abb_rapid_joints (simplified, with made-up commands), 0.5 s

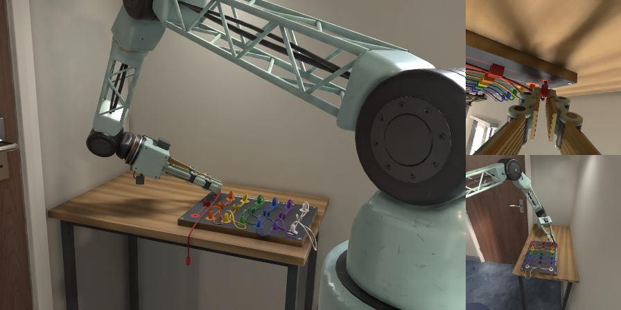R joints 32 70 76 -53 82 150, 558 -645 855, -77 -46 -44, 51 -86 0, 10. Torso joints 162. Base. Camera 85 531 1284, 32 -91 -25, -94 -34 3
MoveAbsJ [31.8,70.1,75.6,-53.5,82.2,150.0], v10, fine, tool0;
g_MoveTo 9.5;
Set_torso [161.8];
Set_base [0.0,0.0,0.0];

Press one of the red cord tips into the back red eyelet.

MoveAbsJ [32.8,68.7,77.0,-51.5,78.0,149.3], v20, fine, tool0;
g_MoveTo 0.8;
